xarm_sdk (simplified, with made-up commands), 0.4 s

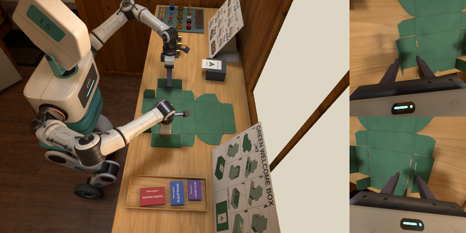R 512 -86 61, -3 30 -96, 7 -95 -30, 60. L 490 209 87, 1 -17 -99, 7 -98 17, 59. Base. Camera 595 -702 1029, -4 58 -81, 99 11 2
right.set_servo_cartesian([511.9, -85.6, 61.3, -162.8, 0.2, 4.3])
right.set_gripper_position(397)
left.set_servo_cartesian([489.8, 208.9, 87.3, 170.5, -0.1, 4.1])
left.set_gripper_position(394)
base.move(0.0, 0.0, 0.0)

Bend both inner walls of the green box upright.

right.set_servo_cartesian([511.2, -69.9, 27.0, -160.3, 0.2, 4.3])
left.set_servo_cartesian([494.1, 157.9, 61.6, 162.0, 0.0, 4.2])
left.set_gripper_position(392)
base.move(0.1, -0.1, 0.0)
